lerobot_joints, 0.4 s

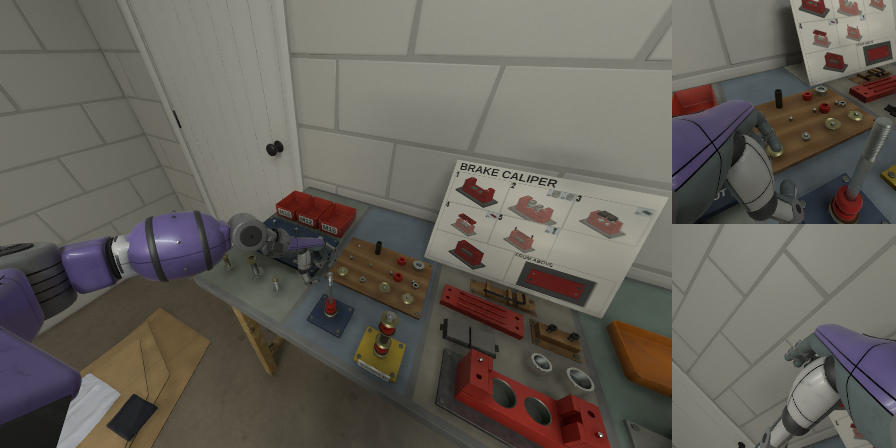R joints 38 50 21 129 -102 52 -103, 458 -225 468, 37 92 -9, 91 -35 21, 96, tips 15 -12 123, 21 106 124, 4 106 125, -13 107 122. L joints 65 65 -64 105 87 -35 18, 471 172 67, -15 -48 -87, -94 33 -2, 23, tips 17 -20 107, 17 -73 108, 6 -43 74, -10 -40 66. Torso joints 480. Base. Camera 141 29 522, 74 26 -63, 33 -94 0
{"right_j1.pos": 38.4, "right_j2.pos": 50.2, "right_j3.pos": 20.9, "right_j4.pos": 129.2, "right_j5.pos": -102.0, "right_j6.pos": 51.7, "right_j7.pos": -102.8, "right_grip.pos": 100, "right_thumb_x.pos": 15.0, "right_thumb_y.pos": -12.0, "right_thumb_z.pos": 123.1, "right_index_x.pos": 21.1, "right_index_y.pos": 105.6, "right_index_z.pos": 124.2, "right_middle_x.pos": 4.0, "right_middle_y.pos": 106.3, "right_middle_z.pos": 125.3, "right_ring_x.pos": -12.5, "right_ring_y.pos": 106.7, "right_ring_z.pos": 121.6, "left_j1.pos": 65.0, "left_j2.pos": 64.7, "left_j3.pos": -64.4, "left_j4.pos": 104.9, "left_j5.pos": 87.1, "left_j6.pos": -34.7, "left_j7.pos": 17.7, "left_grip.pos": 24, "left_thumb_x.pos": 16.9, "left_thumb_y.pos": -20.2, "left_thumb_z.pos": 106.7, "left_index_x.pos": 17.1, "left_index_y.pos": -73.1, "left_index_z.pos": 107.8, "left_middle_x.pos": 6.3, "left_middle_y.pos": -43.3, "left_middle_z.pos": 73.9, "left_ring_x.pos": -9.9, "left_ring_y.pos": -40.3, "left_ring_z.pos": 65.6, "t1.pos": 480.3, "forward.pos": 0.0, "left.pos": 0.0, "turn_left.pos": 0.0}

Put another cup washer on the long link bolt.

{"right_j1.pos": 38.3, "right_j2.pos": 50.1, "right_j3.pos": 21.0, "right_j4.pos": 129.2, "right_j5.pos": -101.9, "right_j6.pos": 51.7, "right_j7.pos": -102.9, "right_grip.pos": 100, "right_thumb_x.pos": 14.9, "right_thumb_y.pos": -12.0, "right_thumb_z.pos": 123.1, "right_index_x.pos": 21.1, "right_index_y.pos": 105.6, "right_index_z.pos": 124.2, "right_middle_x.pos": 3.9, "right_middle_y.pos": 106.3, "right_middle_z.pos": 125.3, "right_ring_x.pos": -12.6, "right_ring_y.pos": 106.7, "right_ring_z.pos": 121.6, "left_j1.pos": 70.6, "left_j2.pos": 52.6, "left_j3.pos": -63.4, "left_j4.pos": 85.1, "left_j5.pos": 94.7, "left_j6.pos": -40.9, "left_j7.pos": 5.3, "left_grip.pos": 24, "left_thumb_x.pos": 16.8, "left_thumb_y.pos": -19.9, "left_thumb_z.pos": 106.7, "left_index_x.pos": 16.1, "left_index_y.pos": -73.1, "left_index_z.pos": 107.8, "left_middle_x.pos": 6.3, "left_middle_y.pos": -43.4, "left_middle_z.pos": 73.5, "left_ring_x.pos": -9.9, "left_ring_y.pos": -40.3, "left_ring_z.pos": 65.7, "t1.pos": 480.7, "forward.pos": 0.0, "left.pos": 0.0, "turn_left.pos": 0.0}
